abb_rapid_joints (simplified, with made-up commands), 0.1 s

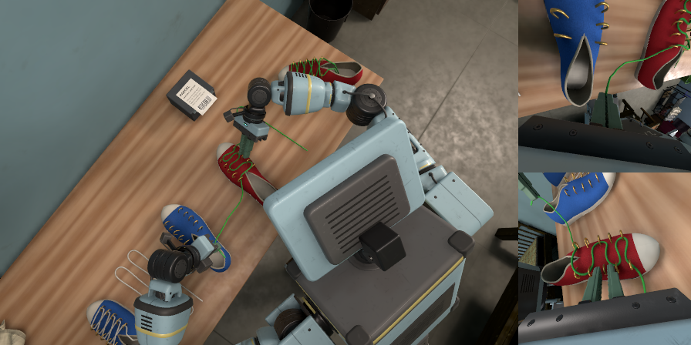R joints 118 14 -85 63 129 -79 -42, 553 33 74, -39 62 -69, 90 9 -43, 12. L joints 135 78 -88 123 123 -86 49, 376 284 140, -14 -44 -89, 6 -90 44, 2. Torso joints 313. Base. Camera 321 182 1175, 14 -13 -98, -64 -77 1
T_ROB_R: MoveAbsJ [117.5,14.3,-85.0,62.9,129.0,-78.8,-41.9], v10, fine, tool0;
T_ROB_R: g_MoveTo 11.6;
T_ROB_L: MoveAbsJ [134.9,78.4,-88.0,123.5,123.5,-86.3,49.1], v10, fine, tool0;
T_ROB_L: g_MoveTo 1.6;
Set_torso [313.1];
Set_base [0.0,0.0,0.0];

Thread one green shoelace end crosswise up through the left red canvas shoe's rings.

T_ROB_R: MoveAbsJ [117.5,14.3,-85.1,62.9,128.9,-78.8,-41.9], v10, fine, tool0;
T_ROB_L: g_MoveTo 0.4;
Set_base [-0.1,-0.2,0.0];
